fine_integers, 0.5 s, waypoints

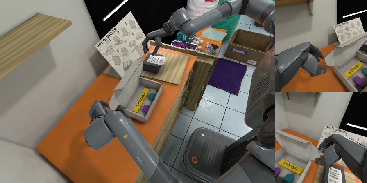R 610 -100 1110, 11 46 -88, 98 8 16, 28, tips 17 24 124, 25 69 124, 6 69 125, -15 69 121. L 613 294 1099, 5 -46 -89, -98 16 -14, 29, tips 17 -24 123, 26 -69 125, 6 -69 124, -15 -69 121. Camera 290 452 1641, 38 -44 -81, -86 -48 -14
60983,-10042,111013,-18889,-21194,-6283,2826,1720,2412,12384,2549,6855,12436,560,6921,12455,-1454,6889,12087,61332,29389,109884,17930,-21837,5827,2853,1684,-2398,12307,2554,-6921,12468,560,-6881,12408,-1453,-6878,12121

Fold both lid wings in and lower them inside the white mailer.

66144,-9449,110213,-18874,-21129,-6187,2840,1711,2421,12385,2558,6850,12438,560,6986,12461,-1470,6963,12118,65799,25919,110484,18026,-21743,5807,2854,1698,-2424,12295,2573,-6960,12456,560,-6876,12401,-1436,-6874,12124
